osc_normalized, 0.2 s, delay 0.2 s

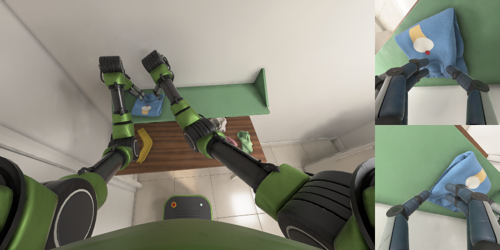R 656 139 1248, -2 24 -97, -64 74 19, 29, tips 0 -24 145, 12 23 147, -12 22 146. L 645 272 1246, 3 -40 -91, 51 80 -33, 32, tips 0 25 146, 12 -24 147, -12 -23 147. Base. Camera 105 2 1830, 52 0 -85, 0 -100 0

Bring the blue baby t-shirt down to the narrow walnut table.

[0.000, 0.000, 0.000, 0.000, 0.000, 0.000, 0.54, 0.000, 0.000, 0.000, 0.000, 0.000, 0.000, 0.000, 0.000, 0.000, 0.012, 0.019, -0.027, 0.008, 0.001, 0.000, 0.47, 0.000, 0.000, 0.000, 0.000, 0.000, 0.000, 0.000, 0.000, 0.000, 0.000, 0.000, 0.000]
